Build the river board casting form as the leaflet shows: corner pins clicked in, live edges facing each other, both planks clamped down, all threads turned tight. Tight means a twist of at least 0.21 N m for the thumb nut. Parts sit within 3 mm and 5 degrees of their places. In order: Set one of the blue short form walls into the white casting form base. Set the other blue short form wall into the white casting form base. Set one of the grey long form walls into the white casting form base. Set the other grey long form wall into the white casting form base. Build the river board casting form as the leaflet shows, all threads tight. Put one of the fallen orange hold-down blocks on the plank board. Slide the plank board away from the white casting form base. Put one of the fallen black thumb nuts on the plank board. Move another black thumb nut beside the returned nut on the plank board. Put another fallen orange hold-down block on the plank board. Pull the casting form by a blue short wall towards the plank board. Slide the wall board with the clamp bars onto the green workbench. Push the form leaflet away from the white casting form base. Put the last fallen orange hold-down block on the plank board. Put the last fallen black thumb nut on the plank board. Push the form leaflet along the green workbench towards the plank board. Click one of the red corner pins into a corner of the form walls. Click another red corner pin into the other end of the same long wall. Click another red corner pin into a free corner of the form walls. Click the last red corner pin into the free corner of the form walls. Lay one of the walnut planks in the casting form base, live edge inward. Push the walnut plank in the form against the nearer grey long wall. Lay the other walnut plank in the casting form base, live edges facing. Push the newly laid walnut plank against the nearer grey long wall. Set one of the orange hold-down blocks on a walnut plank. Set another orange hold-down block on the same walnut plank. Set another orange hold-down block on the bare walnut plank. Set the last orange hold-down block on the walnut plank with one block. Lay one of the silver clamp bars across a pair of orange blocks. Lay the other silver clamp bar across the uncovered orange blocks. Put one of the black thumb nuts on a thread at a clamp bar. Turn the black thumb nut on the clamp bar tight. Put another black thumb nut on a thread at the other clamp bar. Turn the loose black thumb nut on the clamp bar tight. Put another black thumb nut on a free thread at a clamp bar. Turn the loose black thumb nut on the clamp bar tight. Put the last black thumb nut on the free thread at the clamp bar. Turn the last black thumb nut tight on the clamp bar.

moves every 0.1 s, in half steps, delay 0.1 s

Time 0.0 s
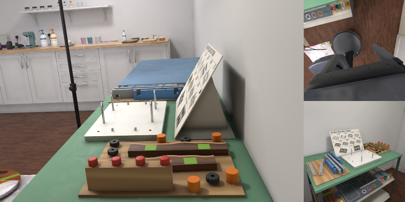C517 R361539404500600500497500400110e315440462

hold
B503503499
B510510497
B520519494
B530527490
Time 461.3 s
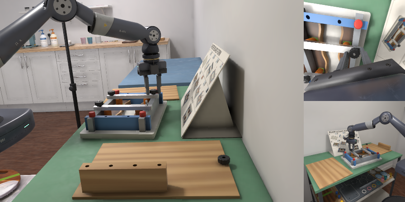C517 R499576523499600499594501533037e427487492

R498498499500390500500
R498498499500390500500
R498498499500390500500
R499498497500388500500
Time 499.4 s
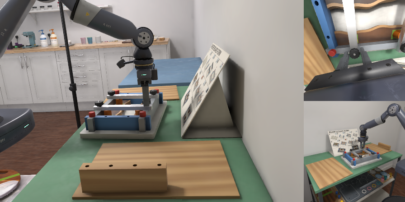C517 R492576487499600499501501600037e422472473

R498498499501594498500
R499498497500608500500
R497498496500608500500
R499498497500610500500
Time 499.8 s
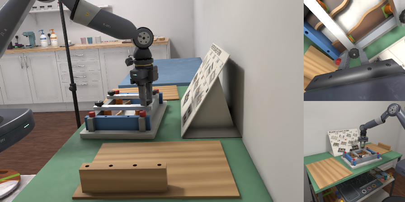C517 R492576487499600499562501579029e422472473

R499498497500612500500
R499498497500612500500
R499498497500610500500
R499498497500610500500
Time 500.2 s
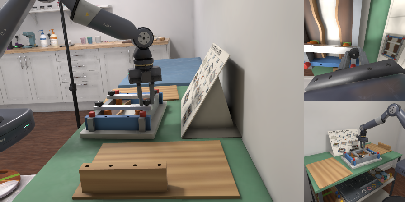C517 R492576487499600500600501507029e422472473

R499498497500612500500
R499498497500612500500
R499498497500610500500
R499498497500610500500
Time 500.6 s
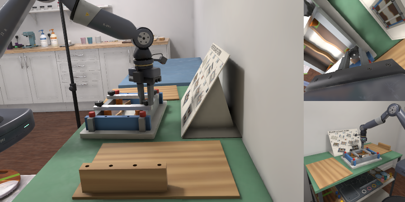C517 R492576487499600500572500430029e422472473

R499498497500612500500
R499498497500610500500
R499498497500608500500
R499498497500610500500
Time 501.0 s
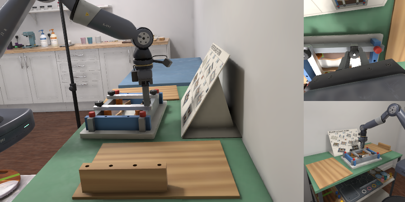C517 R492576487500600500497500400029e422472473

R499498497500612500500
R499498497500612500500
R499498497500610500500
R499498497500612500500
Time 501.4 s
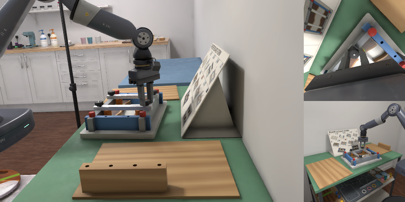C517 R492576487500600500423500436029e422472473

R499498497500610500500
R499498497500612500500
R499498497500608500500
R499498497500608500500
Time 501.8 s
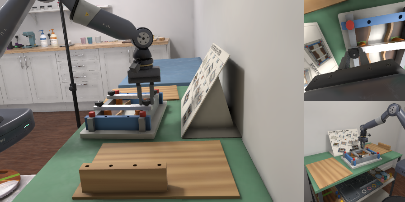C517 R492576487500600500401500513029e422472473

R499498497500612500500
R499500497500610500500
R499500497500602500500
R499498497500564500500
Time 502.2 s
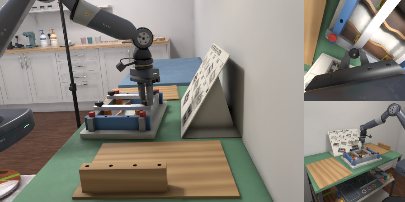C517 R492576487500600500443500582029e422472473

R499498497500524500500
hold
hold
R499498497500452500510
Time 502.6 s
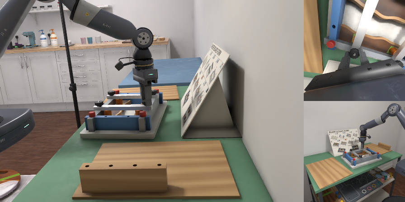C517 R492576487500600500460500592029e422472473

R499498497500406500507
R499498497500388500500
R496500498500390500500
R496500498500388500500
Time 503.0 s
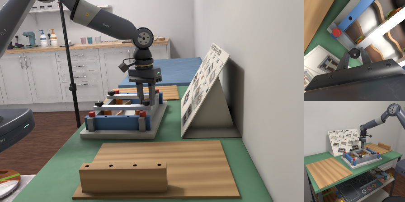C517 R492576486500600500413500549036e422472473

R498498499500388500500
R498498499500388500500
R496498498500390500500
R496498498500390500500
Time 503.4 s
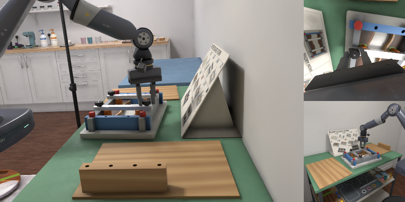C517 R492576486500600500406500467036e422472473

R498498499500390500500
R498498499500390500500
R498498499500392500500
R498498499500392500500
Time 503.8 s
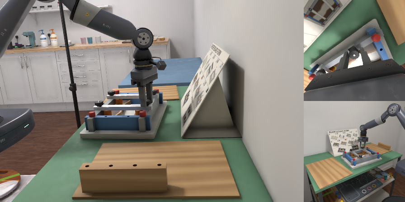C517 R492576486500600500462500408036e422472473

R498498499500392500500
R496498498500388500500
R496498498500388500500
R498498499500388500500
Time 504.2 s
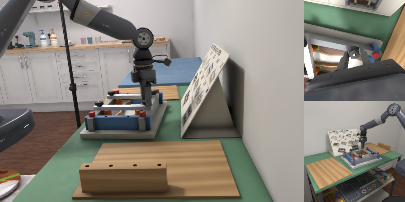C517 R492576486500600500543500409036e422472473

R498498499500392500500
R498498499500392500500
R498498499500390500500
R498498499500390500500
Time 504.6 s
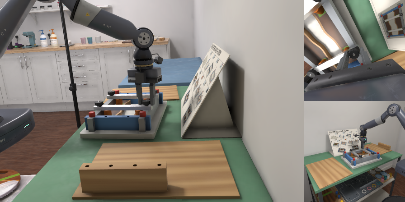C517 R492576486499600500595501470036e422472473

R498498499500388500500
R496498498500388500500
R496498498501390498500
R498498499501390498500
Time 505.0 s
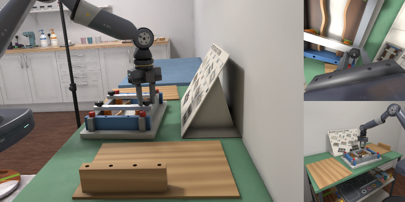C517 R492576487499600499586501551036e422472473

R499498497500390500500
R498498499500390500500
R498498499500396500500
R498498499500436500500
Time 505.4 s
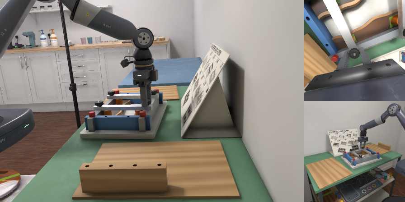C517 R492576487500600499521501598036e422472473

R498498499500476500500
hold
hold
R497498496500546500486
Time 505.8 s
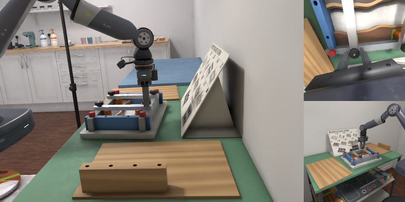C517 R492576487499600499502501600036e422472473

R497498496500592500500
R498498499500610500500
R496498498500610500500
R498498499500610500500
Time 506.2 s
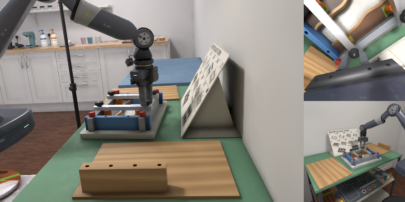C517 R492576487499600500562501579029e422472473

R498498499500612500500
R498498499500610500500
R498498499500612500500
R499498497500612500500
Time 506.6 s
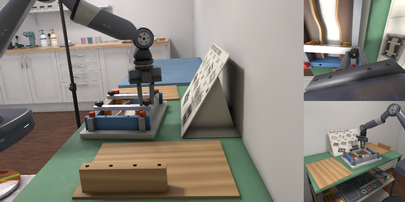C517 R492576487499600500600501507029e422472473

R499498497500612500500
R499498497500608500500
R499498497500608500500
R499498497500612500500
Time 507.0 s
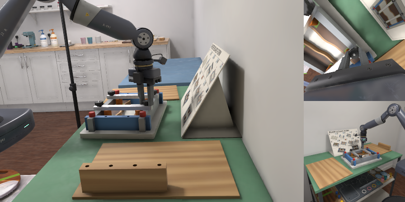C517 R492576487500600500572501431029e422472473

R499498497500610500500
R499498497500610500500
R499498497500610500500
R499498497500610500500
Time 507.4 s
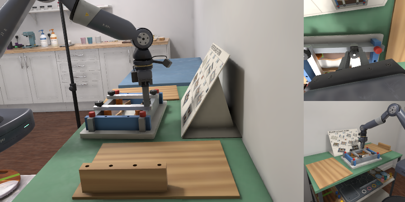C517 R492576487500600500496500400029e422472473

R499498497500610500500
R499498497500612500500
R499498497500610500500
R499498497500610500500
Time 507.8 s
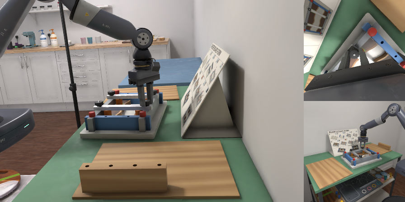C517 R492576487500600500424500435029e422472473

R499498497500612500500
R499498497502608501500
R499498497502610501500
R499498497500612500500
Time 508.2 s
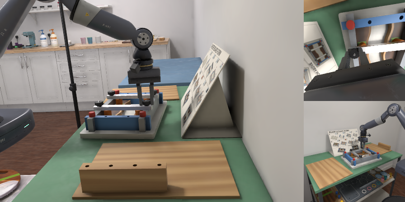C517 R492576487500600500401500513029e422472473

R497498496500610500500
R497498496500612500500
R497498496500604500500
R497498496500564500500
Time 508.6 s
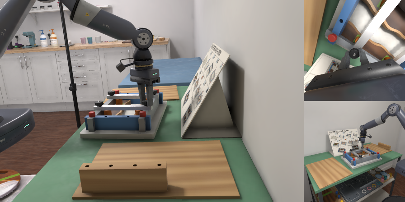C517 R492577487500600499443501582029e422472473

hold
hold
hold
R497498496500454500510
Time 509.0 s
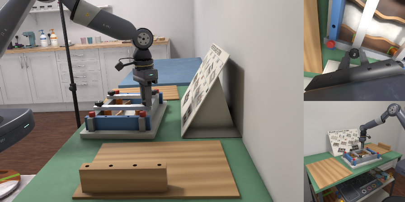C517 R492577487500600499460501591029e422472473

R497498496500408500508
R499498497500392500500
R498498499500392500500
R497498501500392500500
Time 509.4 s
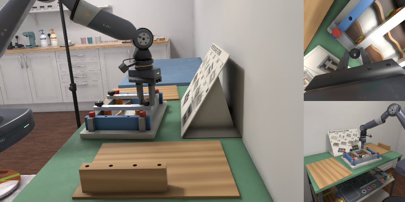C517 R492576486500600499413500549037e422472473

R496498498500390500500
R496498498500392500500
R498498499500394500500
R498498499500394500500
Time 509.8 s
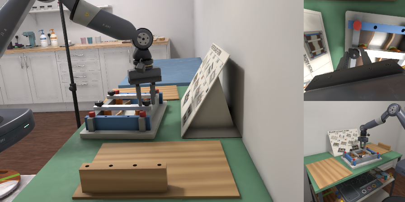C517 R492576486500600500405500470037e422472473

R498500499500394500500
R498498499500392500500
R498498499500390500500
R496498498500392500500
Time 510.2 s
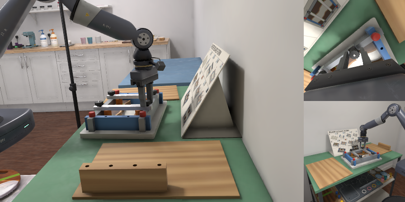C517 R492577487500600500456500410037e422472473

R496498498500390500500
R498498499500392500500
R498498499500392500500
R498498499500392500500
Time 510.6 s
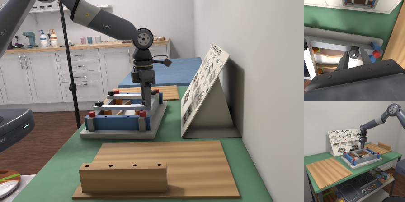C517 R492577487500600500536500407037e422472473

R498498499500394500500
R498498499500394500500
R498498499500394500500
R496498498500394500500
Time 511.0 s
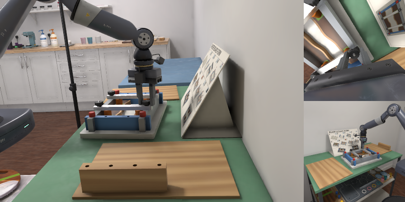C517 R492576487499600500592501462037e422472473

R497498496500392500500
R499498497501392498500
R498498499501400498500
R498498499500436500500
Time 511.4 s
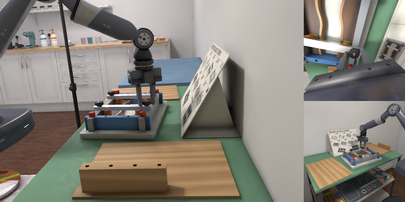C517 R492577486499600500595501531037e422472473

R498498499500478500500
hold
hold
R498498499500544500482
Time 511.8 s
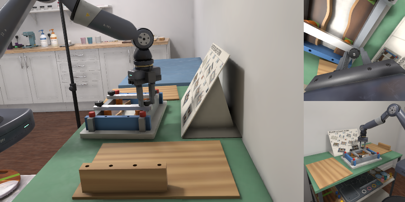C517 R492577486499600500582501557037e422472473

R498498499500586500500
R496498498500600500500
R498498499500600500500
R498498499500602500500
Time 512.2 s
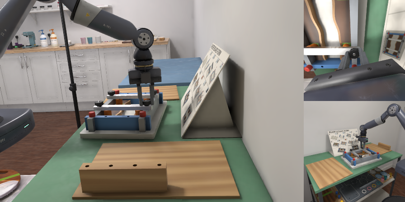C517 R492577486499600500600501500029e422472473

R498498499500602500500
R498498499500604500500
R498498499500602500500
R498498499500602500500
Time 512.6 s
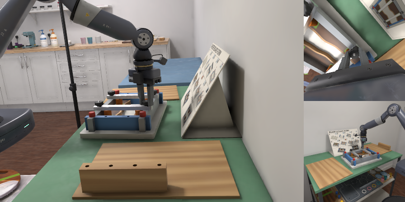C517 R492577487499600500572501430029e422472473

R499498497500604500500
R499498497500602500500
R499498497500602500500
R499498497500604500500
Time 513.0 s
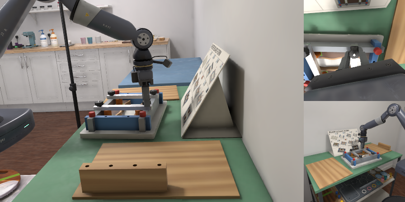C517 R492577487500600500502500400029e422472473

R499498497500602500500
R499498497500604500500
R499498497500600500500
R499498497500588500500
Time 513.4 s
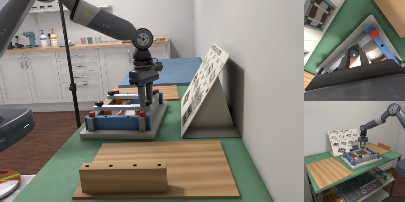C517 R492577487500600500431500427029e422472473

R499498497500572500500
R499498497500566500500
R500498496500566500500
R500498496500566500500
